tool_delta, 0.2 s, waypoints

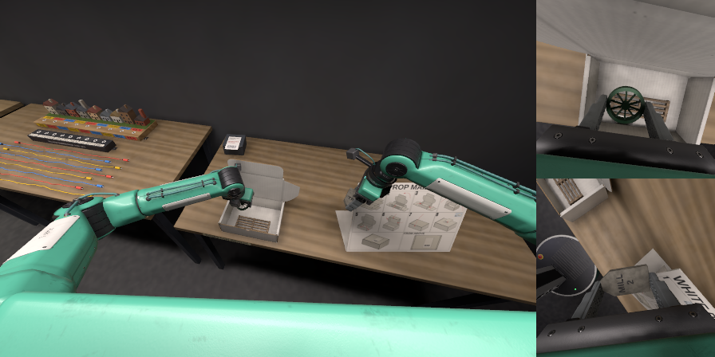R 278 503 344, -12 98 14, 55 -5 83, 70. L -108 659 427, 5 97 23, 98 0 -22, 57. Base. Camera 782, 0 76 65, 100 0 0

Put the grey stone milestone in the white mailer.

R561461570490502559497 L500500499500500500497 B500500500
